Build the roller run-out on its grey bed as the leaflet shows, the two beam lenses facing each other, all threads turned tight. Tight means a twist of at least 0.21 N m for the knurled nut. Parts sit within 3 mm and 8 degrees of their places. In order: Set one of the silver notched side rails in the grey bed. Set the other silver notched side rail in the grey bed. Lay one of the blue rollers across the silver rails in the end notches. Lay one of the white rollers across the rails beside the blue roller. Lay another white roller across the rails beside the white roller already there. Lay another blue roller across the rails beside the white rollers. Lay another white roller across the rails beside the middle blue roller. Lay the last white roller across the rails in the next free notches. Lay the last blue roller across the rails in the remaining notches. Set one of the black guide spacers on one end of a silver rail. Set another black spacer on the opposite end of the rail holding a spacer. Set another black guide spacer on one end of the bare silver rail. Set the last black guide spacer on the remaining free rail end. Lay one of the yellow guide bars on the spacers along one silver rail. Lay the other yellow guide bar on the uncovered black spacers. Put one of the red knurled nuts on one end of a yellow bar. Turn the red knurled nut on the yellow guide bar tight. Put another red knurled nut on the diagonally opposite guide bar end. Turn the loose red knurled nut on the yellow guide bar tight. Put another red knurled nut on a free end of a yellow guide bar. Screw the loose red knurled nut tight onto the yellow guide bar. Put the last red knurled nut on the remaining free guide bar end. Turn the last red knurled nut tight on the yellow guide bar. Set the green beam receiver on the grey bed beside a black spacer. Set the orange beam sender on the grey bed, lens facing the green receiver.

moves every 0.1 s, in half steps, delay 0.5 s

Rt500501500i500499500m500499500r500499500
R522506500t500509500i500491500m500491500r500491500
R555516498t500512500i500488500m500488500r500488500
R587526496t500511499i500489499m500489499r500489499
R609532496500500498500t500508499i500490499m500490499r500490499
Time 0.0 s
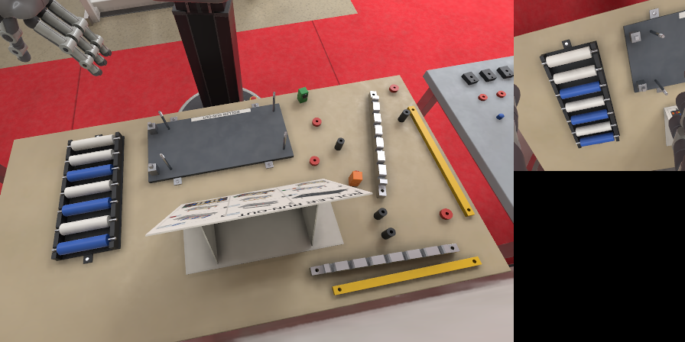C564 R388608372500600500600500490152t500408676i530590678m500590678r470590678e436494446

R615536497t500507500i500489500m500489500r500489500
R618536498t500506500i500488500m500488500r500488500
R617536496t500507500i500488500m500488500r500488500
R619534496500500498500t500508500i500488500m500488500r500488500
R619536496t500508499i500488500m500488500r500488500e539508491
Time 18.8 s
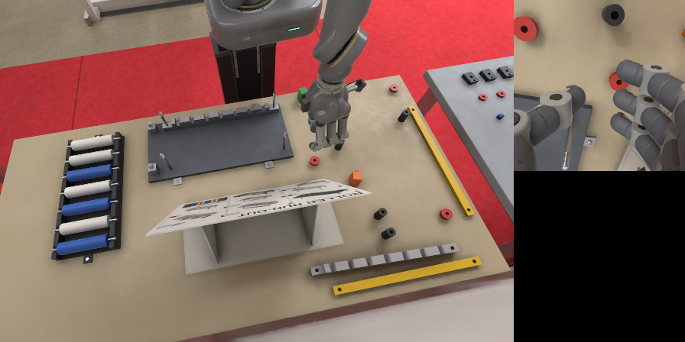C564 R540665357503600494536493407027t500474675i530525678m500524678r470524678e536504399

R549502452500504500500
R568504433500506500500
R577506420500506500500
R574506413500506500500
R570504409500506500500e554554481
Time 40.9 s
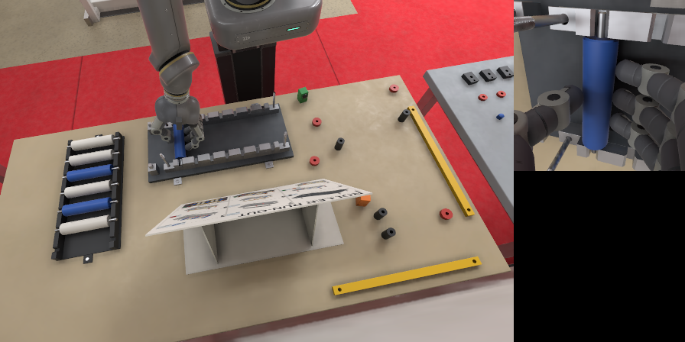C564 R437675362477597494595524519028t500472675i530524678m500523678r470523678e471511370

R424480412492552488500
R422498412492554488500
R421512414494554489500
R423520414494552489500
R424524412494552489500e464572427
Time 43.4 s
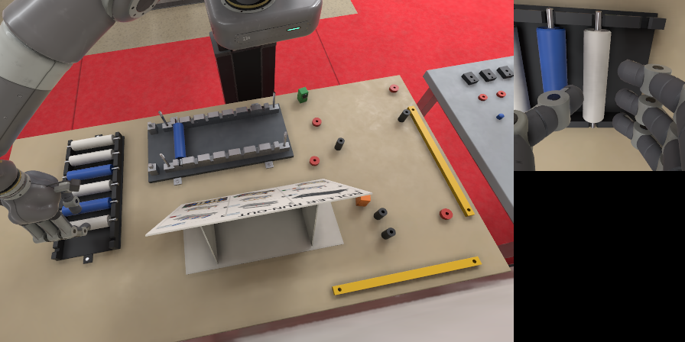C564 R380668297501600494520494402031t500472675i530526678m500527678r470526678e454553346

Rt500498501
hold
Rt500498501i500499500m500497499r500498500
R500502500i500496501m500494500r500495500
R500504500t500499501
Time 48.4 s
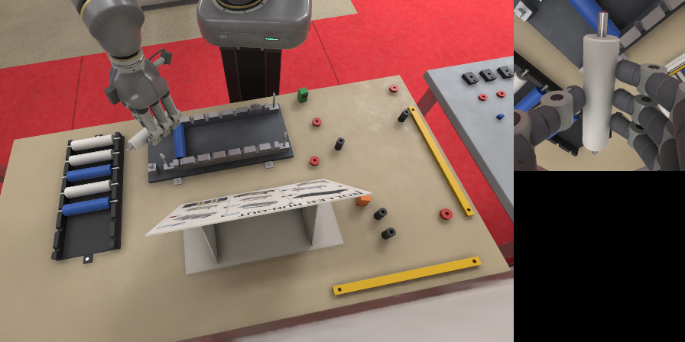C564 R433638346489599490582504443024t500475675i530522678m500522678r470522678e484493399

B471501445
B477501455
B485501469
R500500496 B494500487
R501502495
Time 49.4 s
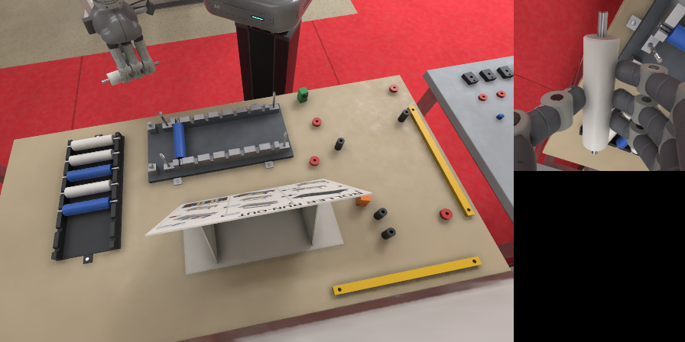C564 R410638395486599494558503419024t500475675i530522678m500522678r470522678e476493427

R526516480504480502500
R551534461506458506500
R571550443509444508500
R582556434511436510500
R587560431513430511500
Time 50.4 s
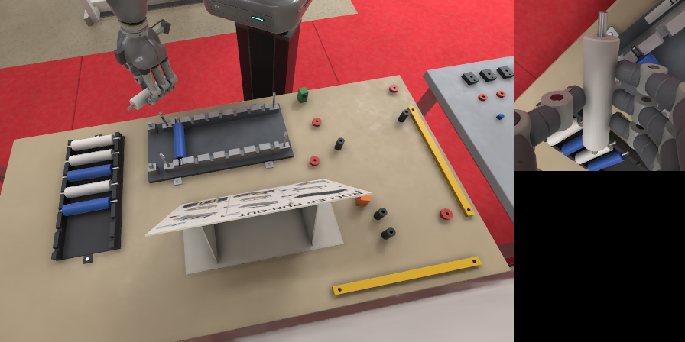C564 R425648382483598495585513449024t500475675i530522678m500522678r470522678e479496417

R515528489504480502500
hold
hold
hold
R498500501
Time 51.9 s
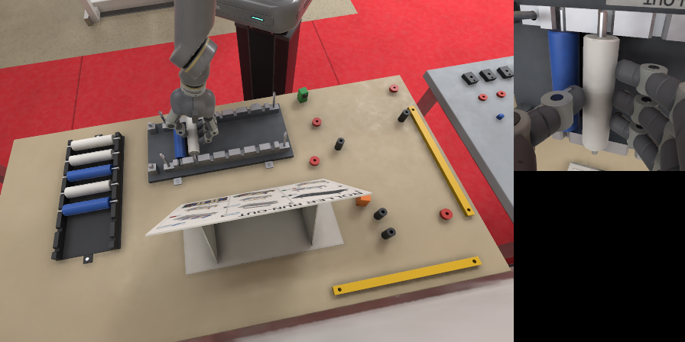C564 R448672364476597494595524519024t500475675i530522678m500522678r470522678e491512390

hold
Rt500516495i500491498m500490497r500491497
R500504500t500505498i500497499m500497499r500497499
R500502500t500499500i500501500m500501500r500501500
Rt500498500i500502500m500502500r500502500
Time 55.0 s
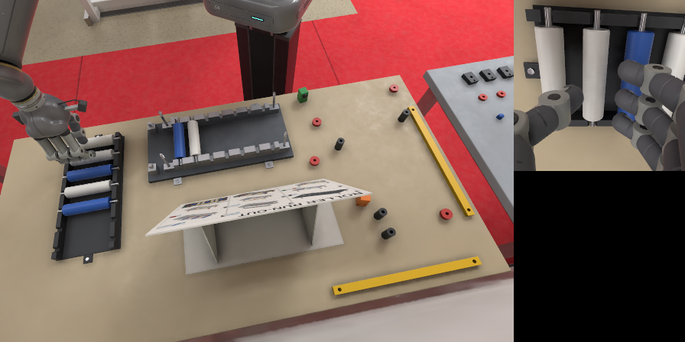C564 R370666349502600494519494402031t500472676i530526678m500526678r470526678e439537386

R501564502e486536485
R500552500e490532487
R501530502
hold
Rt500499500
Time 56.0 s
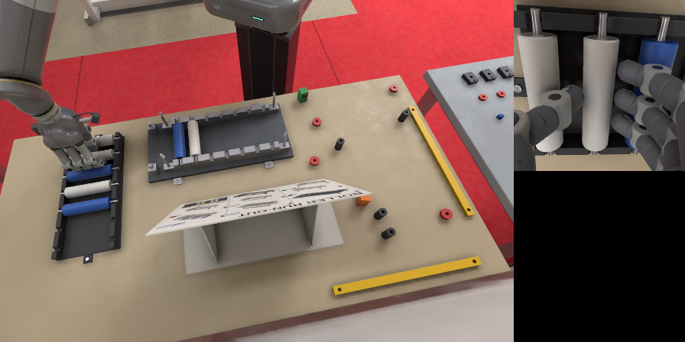C564 R370679350502600494520494402029t500473676i530526678m500525678r470525678e436544383

R500504500i500495500m500495500r500495500
R500504500t500501500i500499500m500499500r500501500
Rt500510498i500496499m500496499r500497499
Rt500519494i500492497m500492497r500493497
R501482502501498502500t500523491i500489496m500488495r500489496
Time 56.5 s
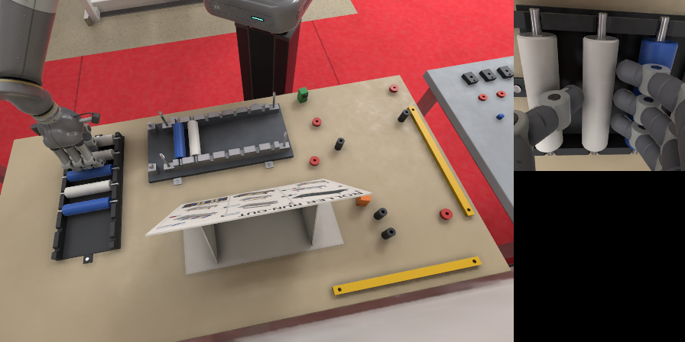C564 R370679350501600494520493402028t500472675i530524678m500523678r470524678e436544383

R503448501499494503500
R521418504499480505500t500522492i500487496m500487496r500488497
R550408510501462509500m500487496
R580420514503450510500
R603440518504448511500e579414533
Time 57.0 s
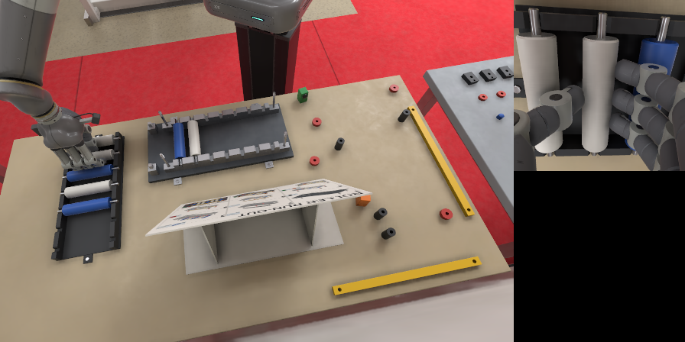C564 R370679350501600494520494402025t500474675i530522678m500522678r470522677e436544383

R617462522504448511500
R624478522506448510500t500520492i500489496m500488496r500489496
R625486524506448510500r500490496
R624490522508448509500
R624492522509448511500m500489496
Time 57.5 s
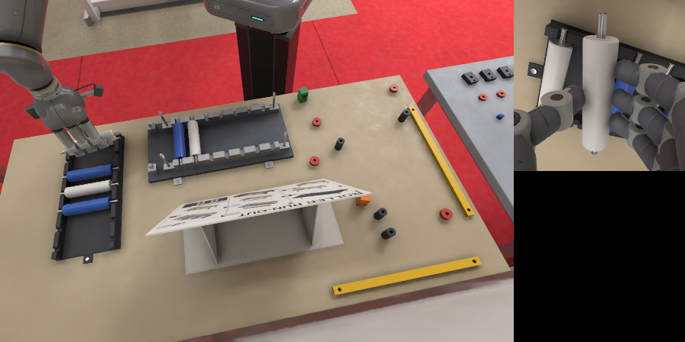C564 R383659352496600493549496413024t500475675i530522678m500522678r470521678e447525390

R624494522509448511500
R624500522511450510500e581476520
R620508523511452510500e575484514
R614524521511452510500e567496503
R607542521512452509500e570514480
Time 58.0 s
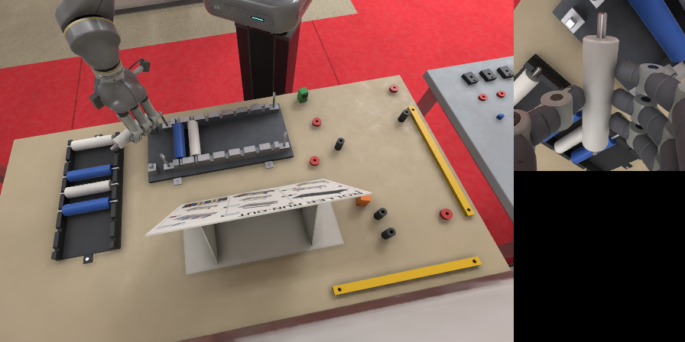C564 R417654358488599494585507448024t500475675i530522678m500522678r470521678e468507401

R581558515511456507500
R548568507508464507500
R521552504506476503500
R506522503
hold
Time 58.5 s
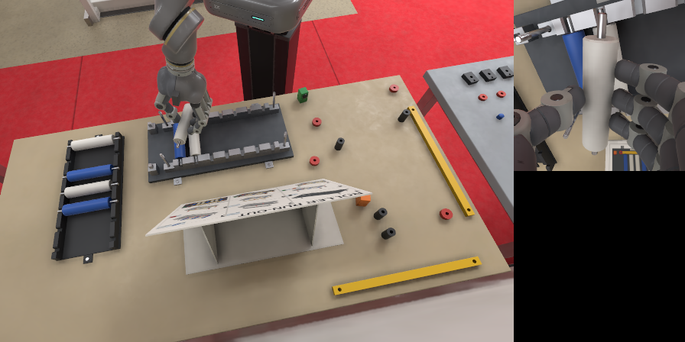C564 R450657365479598495598520494024t500475675i530522678m500522678r470521678e489501406

hold
R499498498
hold
hold
R499498498
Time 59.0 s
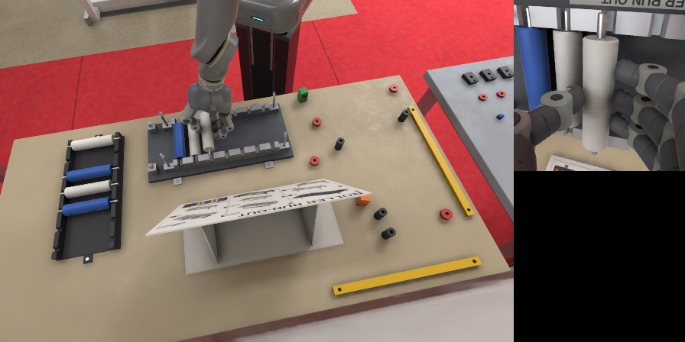C564 R459669367476597496595524519024t500475675i530522678m500522678r470521678e500509395

hold
hold
R500500500
R501512502498500501500
R504524502498498501500
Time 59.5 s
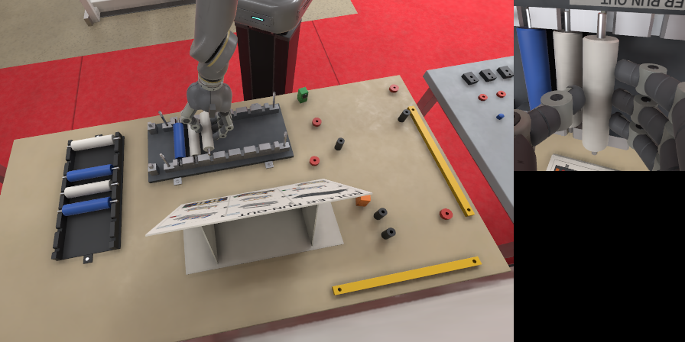C564 R459669366477597496595524518024t500475675i530522678m500522678r470521678e499509395

R504526502
R500522500
R498518501
R500516500
R500510500
hold
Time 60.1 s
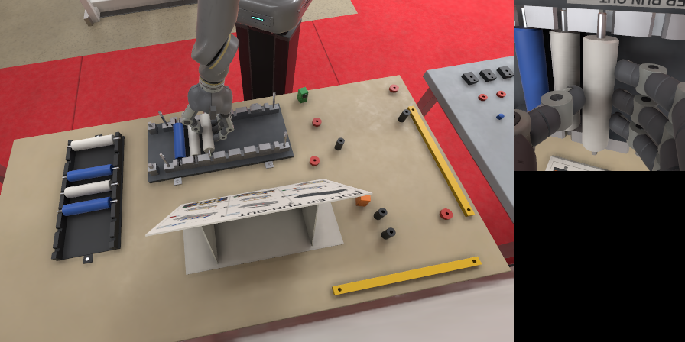C564 R460671366476597495595524519024t500475675i530522678m500522678r470521678e500511393

hold
hold
R500502500t500510496i500494498m500494498r500495498
Rt500499500i500499500m500499500r500499500
Rt500499500i500502500m500502500r500501500
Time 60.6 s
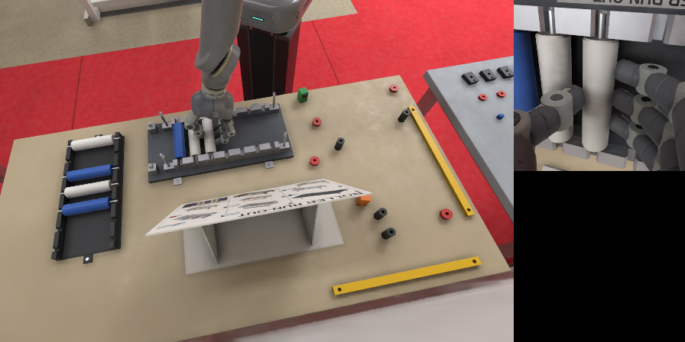C564 R460676366476597495595524519024t500475675i530522678m500522678r470521678e500515388

Rt500498500i500503500m500503500r500502500
R497498499i500502500m500502500r500502500
R497490499
R498466501499504498500
R492444502496512498500t500500501i500501500m500502500r500501500
R467438503494524494500r500502500
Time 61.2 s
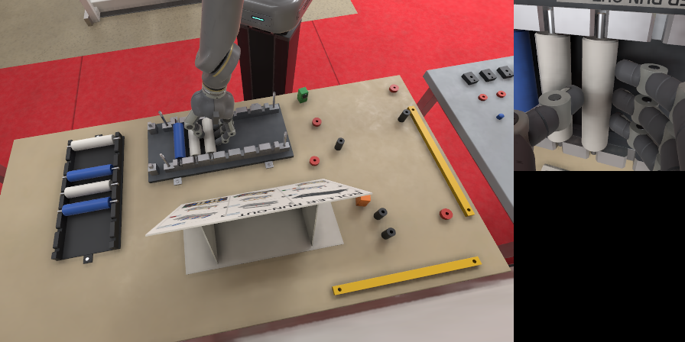C564 R460676366476597495595524519027t500473675i530523678m500523678r470523678e500515388

R438446501493534492500
R407466496492544491500i500501500e429480525
R391484496491548489500t500499500e426500504
R389498493491548489500e420510494
R393504491492548491500e420516489
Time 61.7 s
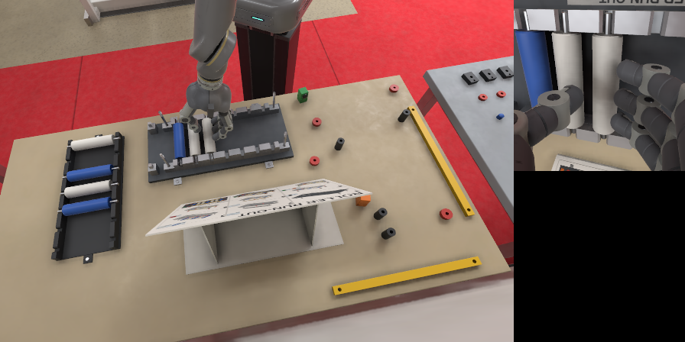C564 R458667367477597494596523512030t500472675i530525678m500525678r470524678e498509395

R389508484492548491500e422524485
R387508473491550489500
R387508464491552489500
R389508456494554490500
R393508447496554489500
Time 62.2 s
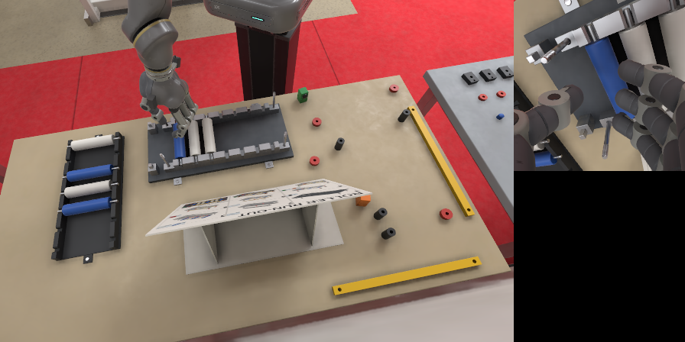C564 R432661366485599495594513469031t500472676i530526678m500526678r470526678e478505401

R396510438496552489500
R399510434497552490500e456574452
R406508430497552490500e461580453
R421506435497544490500e463576464
R437506447496534493500
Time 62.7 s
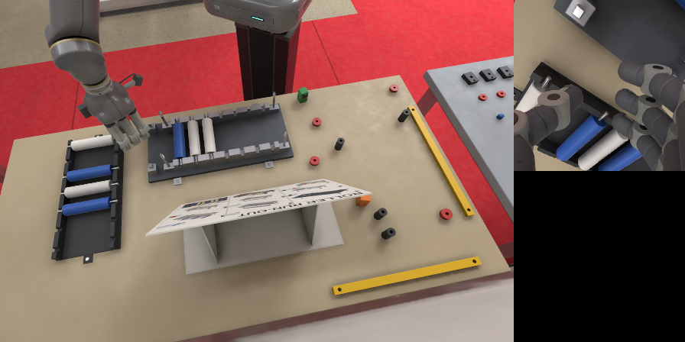C564 R401663356493600495568501426032t500471676i530526678m500526678r470526678e458515394

R460502468498522497500
R486500487
hold
hold
hold
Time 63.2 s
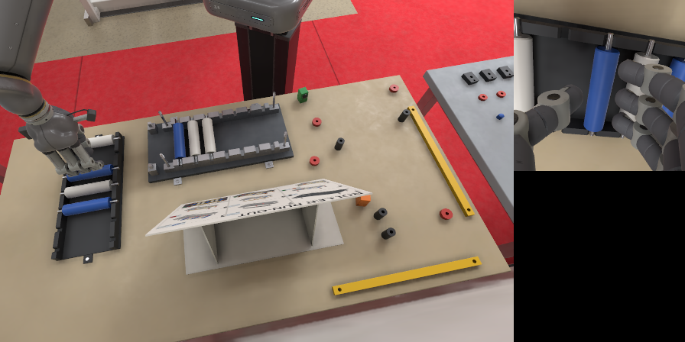C564 R376666338501600494527494404032t500471676i530526678m500526678r470526678e445536382

hold
R499516503498502501500
R501534506
R501544506
R501544502
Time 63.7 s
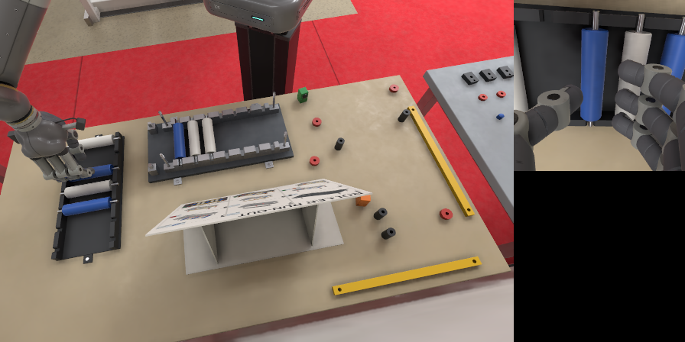C564 R373666335502600494520494402032t500471676i530526678m500526678r470526678e442542380

R500538500
R498532501
R498518501
hold
R502500499
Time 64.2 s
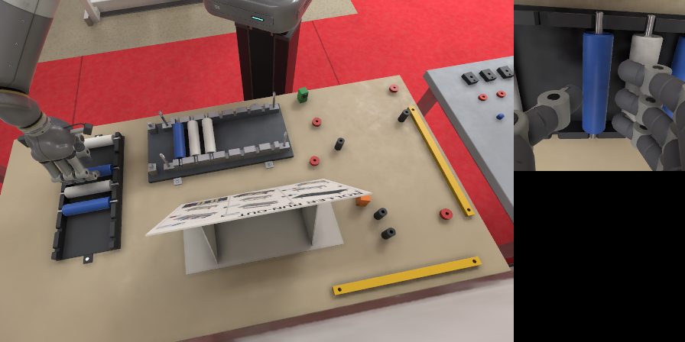C564 R373674336501600493520493402032t500471676i530526678m500526678r470526678e441544380

hold
hold
hold
R502502499t500505500i500495500m500495500r500496500
R502504499
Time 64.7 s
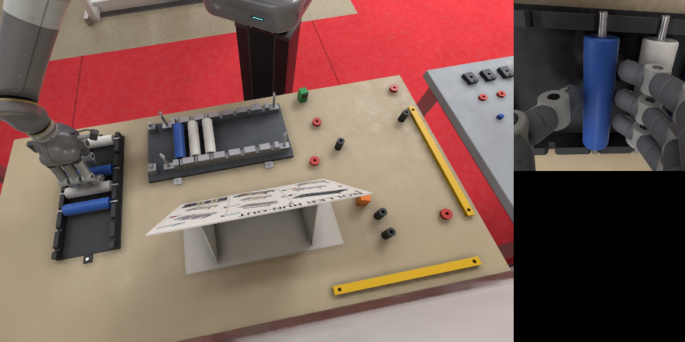C564 R372679337501600493520493402031t500471676i530526678m500526678r470526678e439548379

R500504500t500501500i500495500m500495500r500496500
R500504500t500501500i500499500m500499500r500500501
Rt500510497i500496499m500496499r500497499
R500500500t500519493i500492497m500492497r500493497
R500472500501496502500t500524491i500489496m500489496r500490496
R505438501501490502500t500522492
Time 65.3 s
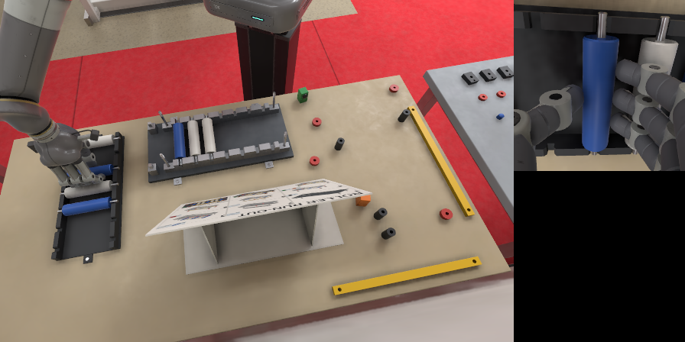C564 R373679336501600493520493402027t500473676i530523678m500523678r470523678e439548379

R528414509500478504500i500489496m500489496r500490497
R555410519501464509500t500520492e558408524
R582426526502456511500
R604448535503454510500
R614468537506454510500
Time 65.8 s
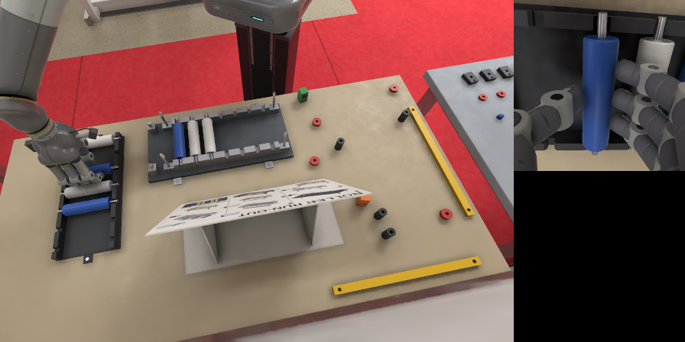C564 R373676336501600493522493403024t500475676i530522678m500522678r470522678e440547379

R617480538506454510500
R620488539505454509500
R620492539507454508500r500491497
R618494540508454509500
R617494538508454509500
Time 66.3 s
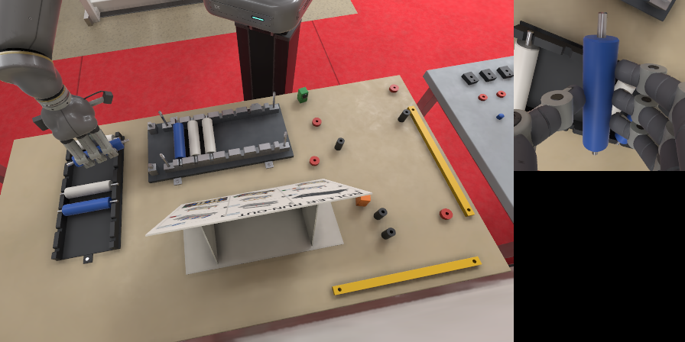C564 R393656343494600493556497417024t500475676i530522678m500522678r470522678e455523387

R620494539508454509500e577470534
R618496540508454509500
R617504538511456510500
R614514537511456510500e560490523
R610532533510456508500e553502504
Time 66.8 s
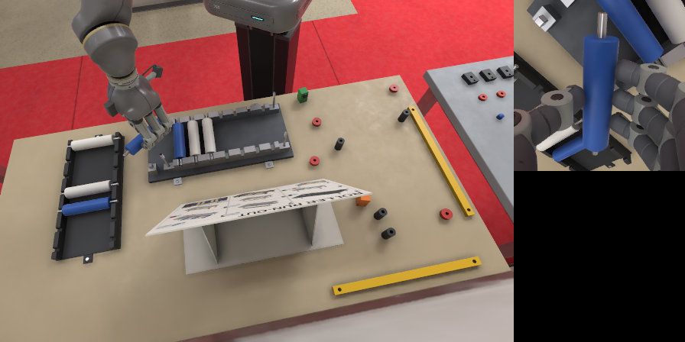C564 R426654354487599494586508450024t500475676i530522678m500522678r470522678e473507399

R596550530510458508500e565520476
R565564520510464508500e562538452
R535564512507472505500e544544444
R512538505505484501500e519528466
R501510502
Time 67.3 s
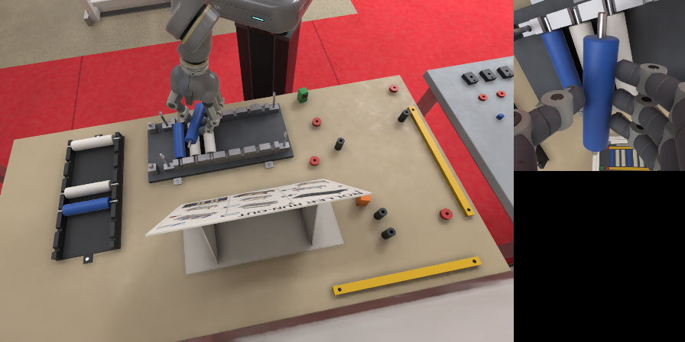C564 R458655364480598494598520492024t500475676i530522678m500522678r470522678e493500408

hold
hold
R502514499499500498500
R503526501497500499500
R501526502
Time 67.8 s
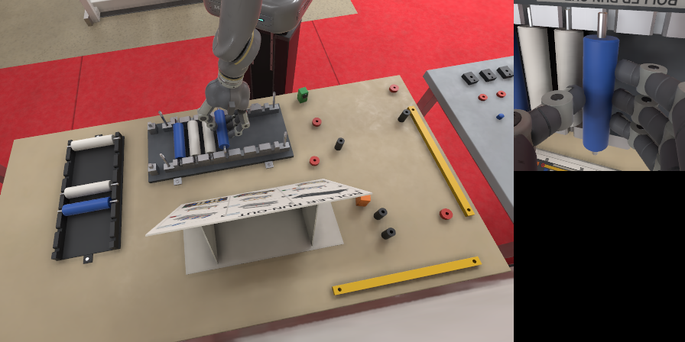C564 R470669368476597495595525519024t500475676i530522678m500522678r470522678e508508398

R501520502
R498518501
R498516501
R500510500
R500502500
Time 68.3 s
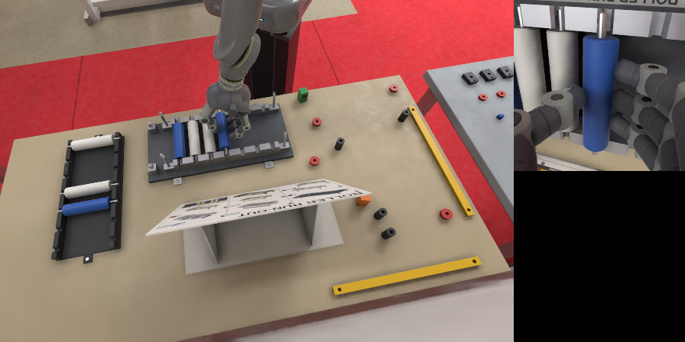C564 R471672368476597494595524519024t500475676i530522678m500522678r470522678e508511395

hold
hold
R500502500t500510497i500494499m500494499r500495499
Rt500499500i500499500m500499500r500499500
Rt500499500i500501500m500501500r500501500
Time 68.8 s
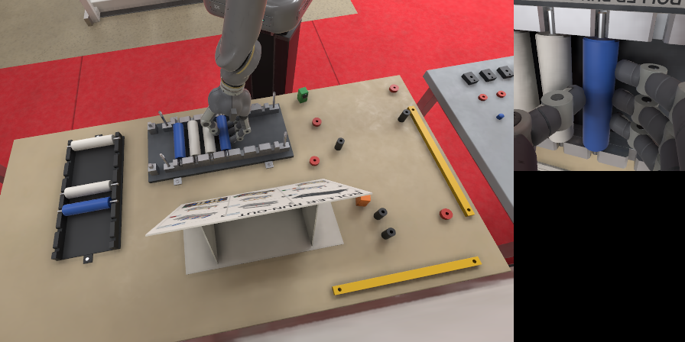C564 R471676369476597494595525518024t500475676i530522678m500522678r470522678e509514391

Rt500498500i500502500m500502500r500503500
R497498499
R497492499
R497468499499504498500t500498500i500501499
R493444500498510497500t500499500m500501499
R468436500495522496500i500501500
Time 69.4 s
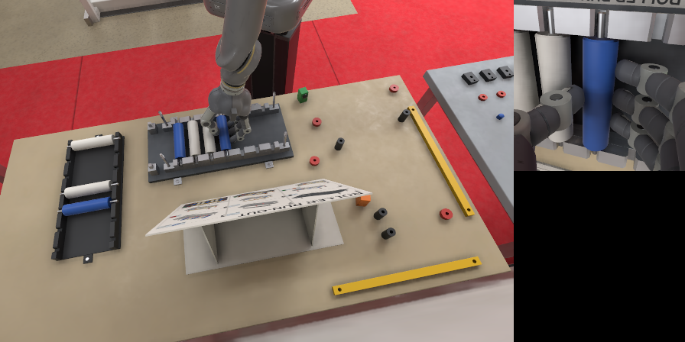C564 R471676369476597494595525518026t500473676i530523678m500523678r470523678e510514391

R439442499493532492500
R411460494492540491500m500501500e421472528
R389478493492544491500e425492507
R387492492492546491500e428504491
R389498493492544491500e429510486
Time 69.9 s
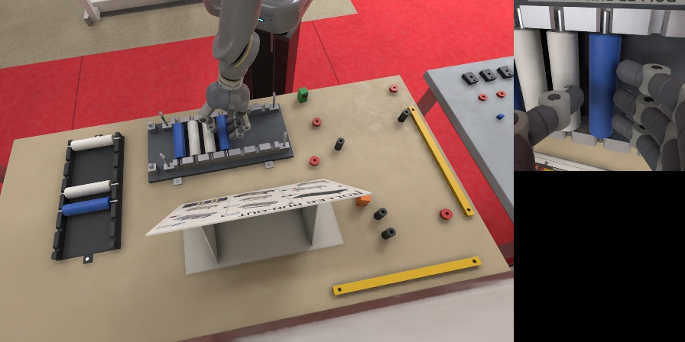C564 R470669368477597494596524515029t500472676i530525678m500525678r470526678e506508397

R388502494492544491500e425516486
R383504494492546491500e421520488
R380504493492548491500e423524487
R380502493494546490500
R380502493494546490500
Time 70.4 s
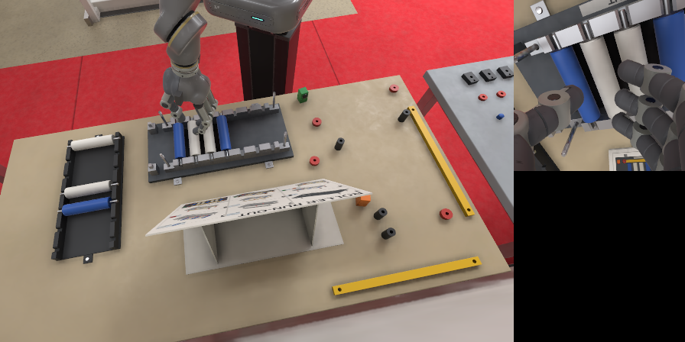C564 R446660367483598495596515476030t500472676i530526678m500526678r470526678e486503403

R380502493497548490500
R380504493497548490500
R382504492497546490500e441550474
R386504495497546490500
R392508494498544492500
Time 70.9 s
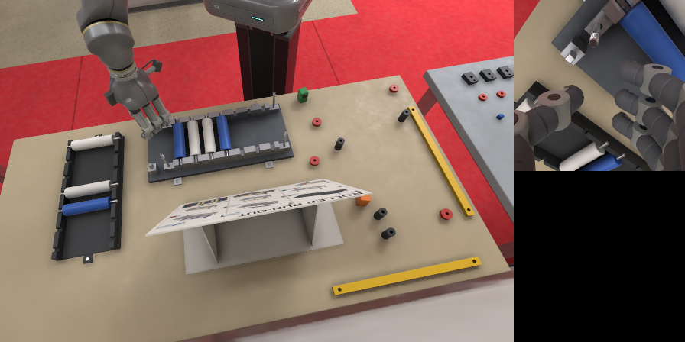C564 R414661365491599494577503436031t500472676i530526678m500526678r470526678e464509399

R415518497499536494500
R445528497500526496500
R474522499499516498500
R493508500
hold
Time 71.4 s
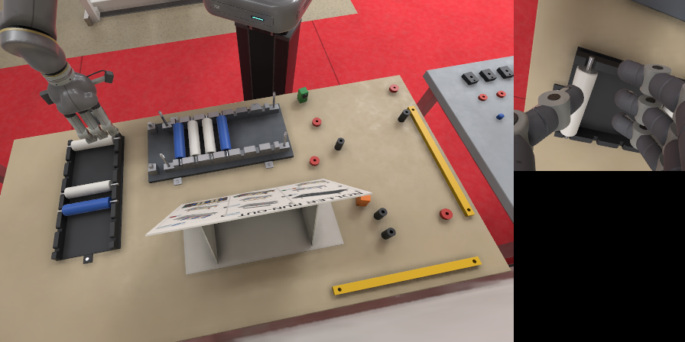C564 R381662363499600494540495409031t500472676i530526678m500526678r470526678e446522393

hold
hold
hold
hold
hold
